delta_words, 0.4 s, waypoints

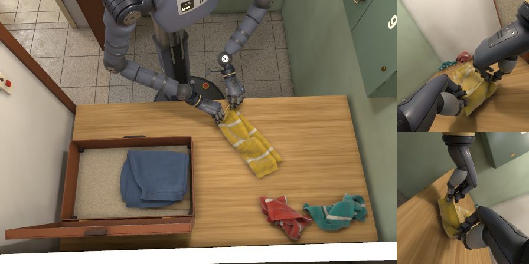R 62 1341 572, 26 88 -40, 96 -28 -1, 0, tips 18 39 124, 21 54 127, 5 53 127, -12 47 122, -28 49 109. L 133 1346 642, 0 91 -42, -47 37 80, 0, tips 15 -43 124, 22 -56 127, 3 -49 126, -12 -47 121, -28 -49 109. Base. Camera 1402, -2 94 35, 100 2 0

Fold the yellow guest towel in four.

R left 22 down 22 away 18 tipaway 0t504543473i498471485m500484491r500500499 L left 20 down 22 away 22 tipnear 1 tipright 1t507459473i496531485m503515491 B500500500
